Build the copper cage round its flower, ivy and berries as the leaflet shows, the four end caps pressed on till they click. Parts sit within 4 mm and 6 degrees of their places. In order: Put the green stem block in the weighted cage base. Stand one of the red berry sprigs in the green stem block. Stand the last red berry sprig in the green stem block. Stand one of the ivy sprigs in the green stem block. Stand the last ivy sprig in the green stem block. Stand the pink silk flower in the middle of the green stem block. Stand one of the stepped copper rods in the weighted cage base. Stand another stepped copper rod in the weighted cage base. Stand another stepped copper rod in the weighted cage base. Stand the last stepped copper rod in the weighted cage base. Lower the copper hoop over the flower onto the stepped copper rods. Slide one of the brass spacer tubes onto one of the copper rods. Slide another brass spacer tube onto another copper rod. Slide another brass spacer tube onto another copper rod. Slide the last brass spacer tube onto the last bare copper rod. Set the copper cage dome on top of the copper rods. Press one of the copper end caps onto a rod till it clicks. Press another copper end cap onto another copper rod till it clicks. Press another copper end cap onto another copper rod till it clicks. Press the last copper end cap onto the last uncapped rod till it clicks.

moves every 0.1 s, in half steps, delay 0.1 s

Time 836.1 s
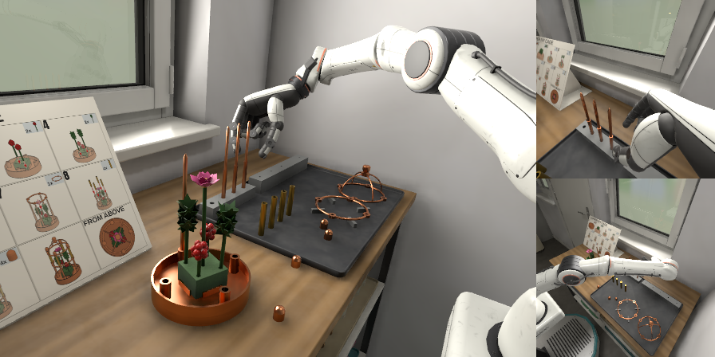C521 R497569481486587452404500528027t521533677i522600678m509561605r486557594l469555585e571504410

R499500490t500505500i500494500
R495500482
R495498481i500494500
R497498480502500500500t500504500i500494500
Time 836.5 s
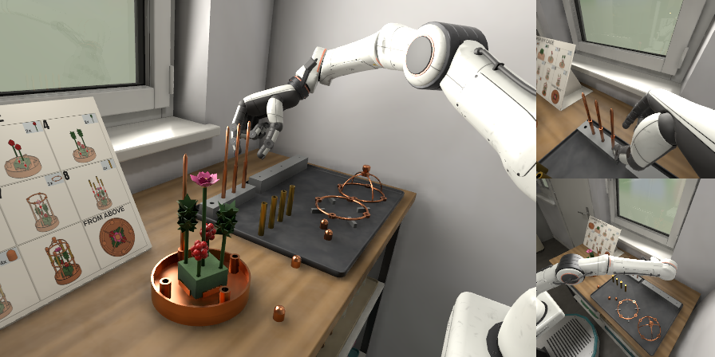C521 R496569480486587452404500528021t521536677i522596678m509561605r486557594l469555585e571502408

R497500480t500504500i500494500
R495498479t500504500i500494500
R495500481t500504500i500493500
R497500482t500504500i501493500
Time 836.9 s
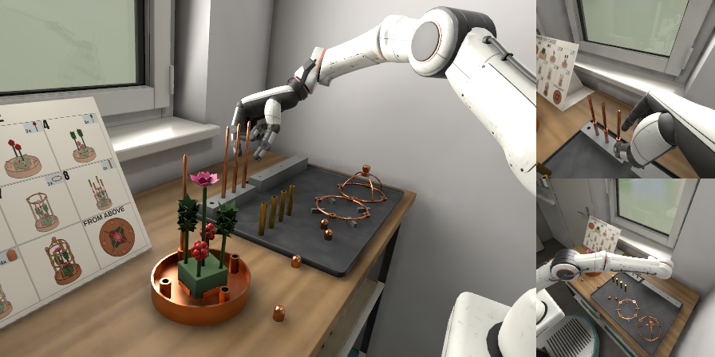C521 R495569476486587453404500528013t522541677i522589679m509562605r486557594l469555585e571497406

Rt500504500i501493500
Rt500504500i501493500
Rt499504500i500493500
Rt499505500i500493500
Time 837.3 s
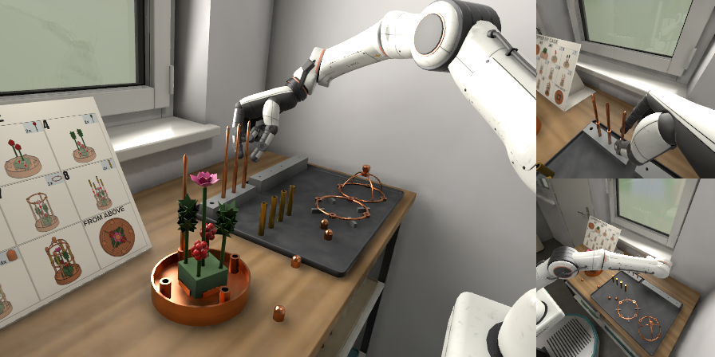C521 R495570474486587453404500528004t522545677i523581679m509562606r486557594l469555585e571495404

Rt500505500i501495499
Rt500505500
R499498496t500501499i500497499
Rt501506498i501491498m500500498r500500498l501501498
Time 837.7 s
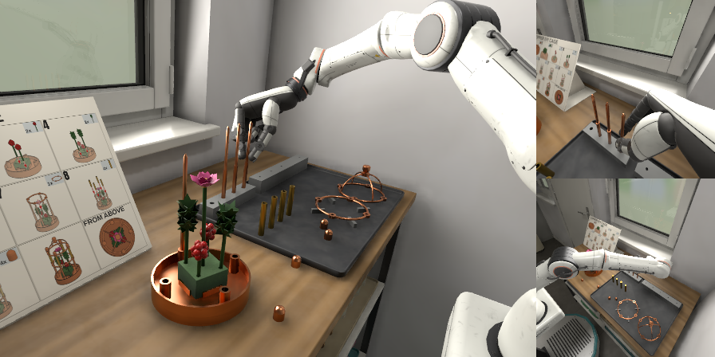C521 R495570474486587453404500528000t521550677i524575679m509562606r486557594l469555585e571495405

Rt501512496i502485495m500499495r500500496l501501496
Rt502516495i503482494r500500496
Rt502517495i503484494m500500495r500500496l501501496
R502496498i503484494m500500495r500500496l501501496
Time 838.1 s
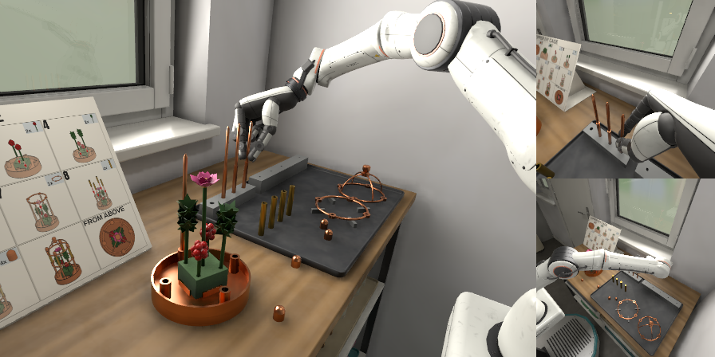C521 R495570474486587453404500528000t521550676i524573678m509561601r486557590l470556581e571495404

R502486498r500500496
R502472498i502487495m500500496r500501496l500501497
R500454498m500500496r499501496l500501497
R500450500
